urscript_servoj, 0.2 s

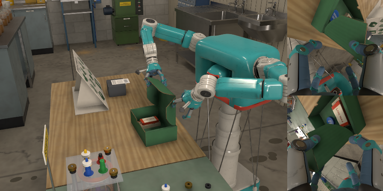R joints 98 66 -89 119 -71 35 57, 439 -77 183, 16 66 -73, -96 -5 -26, 82, tips 0 -49 123, 46 0 123, 0 46 123, -46 0 123. L joints 82 78 -74 112 -50 51 19, 442 179 183, 3 -69 -72, 94 -22 26, 77, tips 0 46 123, 44 0 123, 0 -44 123, -45 0 123. Torso joints 377. Base. Camera 1068 1129 777, -38 -82 -43, -90 43 -3
servoj([1.7167, 1.1560, -1.5477, 2.0686, -1.2410, 0.6026, 0.9943]) # right
rq_move(90) # right
set_thumb([0.000, -0.049, 0.123]) # right
set_index([0.046, 0.000, 0.123]) # right
set_middle([0.000, 0.046, 0.123]) # right
set_ring([-0.046, 0.000, 0.123]) # right
servoj([1.4244, 1.3668, -1.2882, 1.9462, -0.8685, 0.8974, 0.3286]) # left
rq_move(99) # left
set_thumb([0.000, 0.046, 0.123]) # left
set_index([0.044, 0.000, 0.123]) # left
set_middle([0.000, -0.044, 0.123]) # left
set_ring([-0.045, 0.000, 0.123]) # left
set_torso([0.377])
set_base([0.000, 0.000, 0.0000])

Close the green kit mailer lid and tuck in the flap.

servoj([1.8056, 1.1746, -1.6364, 2.1487, -1.4388, 0.5590, 1.3024]) # right
rq_move(86) # right
set_thumb([0.000, -0.051, 0.123]) # right
set_index([0.049, 0.000, 0.123]) # right
set_middle([0.000, 0.049, 0.123]) # right
set_ring([-0.049, 0.000, 0.123]) # right
servoj([1.4794, 1.3886, -1.3340, 2.0055, -0.9700, 0.8465, 0.5048]) # left
rq_move(56) # left
set_thumb([0.000, 0.059, 0.123]) # left
set_index([0.054, 0.000, 0.123]) # left
set_middle([0.000, -0.054, 0.123]) # left
set_ring([-0.054, 0.000, 0.123]) # left
set_base([0.000, 0.000, 0.0001])
